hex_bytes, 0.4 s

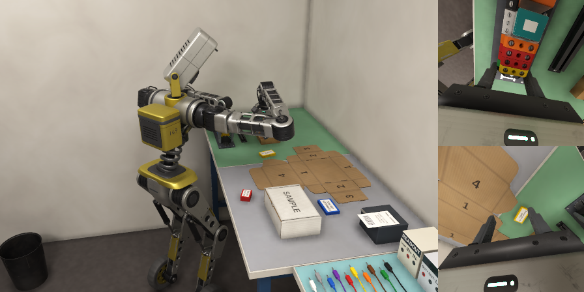R 193 722 1624, 0 100 0, -87 0 49, 69. L 6 864 1854, 0 100 2, 99 0 16, 55. Base. Camera 896, -2 44 90, 100 4 0

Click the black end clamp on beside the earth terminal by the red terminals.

8008008008008008006047F77FC880800800800981800800800
